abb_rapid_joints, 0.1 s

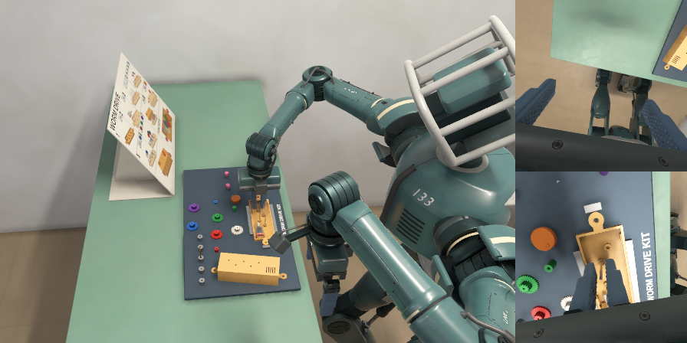R joints 82 62 -93 115 -98 83 -37, 405 -268 46, 0 0 -100, -100 -1 0, 13. L joints 131 51 -97 111 -57 103 -117, 359 208 327, 0 0 -100, 0 -100 0, 110. Torso joints 344. Base. Camera 544 720 1047, -10 -74 -66, -99 11 2
T_ROB_R: MoveAbsJ [81.9,62.2,-92.6,114.8,-97.9,82.7,-37.3], vmax, fine, tool0;
T_ROB_R: g_MoveTo 12.9;
T_ROB_L: MoveAbsJ [130.9,50.9,-97.4,111.2,-56.8,103.3,-117.4], vmax, fine, tool0;
T_ROB_L: g_MoveTo 110.0;
Set_torso [343.9];
Set_base [0.0,0.0,0.0];

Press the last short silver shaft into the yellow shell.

T_ROB_R: MoveAbsJ [81.8,62.3,-92.6,114.7,-97.8,82.6,-37.5], vmax, fine, tool0;
T_ROB_R: g_MoveTo 13.4;
Set_base [-0.1,-0.2,0.0];
